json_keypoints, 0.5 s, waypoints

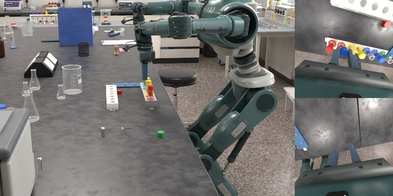R 400 -462 162, -1 0 -100, 0 -100 0, 33. L 421 112 127, -1 0 -100, 0 -100 0, 24. Base. Camera 601 2025 613, -10 -95 -29, -100 10 0
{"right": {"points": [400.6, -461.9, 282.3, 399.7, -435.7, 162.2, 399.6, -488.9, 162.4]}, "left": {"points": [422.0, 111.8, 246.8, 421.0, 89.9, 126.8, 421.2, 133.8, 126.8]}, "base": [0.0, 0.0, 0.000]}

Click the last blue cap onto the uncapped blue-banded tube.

{"right": {"points": [400.9, -460.9, 282.5, 399.9, -435.3, 162.3, 399.9, -488.5, 162.7]}, "left": {"points": [403.1, 2.1, 242.7, 402.0, -16.1, 122.7, 402.2, 19.3, 122.6]}, "base": [-0.1, -0.4, 0.000]}
